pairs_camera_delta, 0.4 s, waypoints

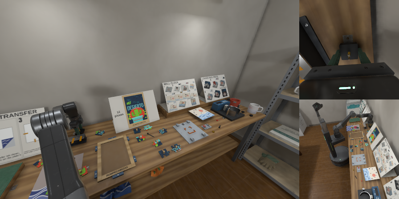R -577 259 864, 0 90 44, -24 -43 87, 55. Base. Camera 633, 0 -90 -44

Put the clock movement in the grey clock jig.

position x=+1 y=-51 z=-27 rotation rx=+0.2 ry=+0.0 rz=+0.0 grip=-3 | base forward=+0 left=+0 turn_left=+0.0
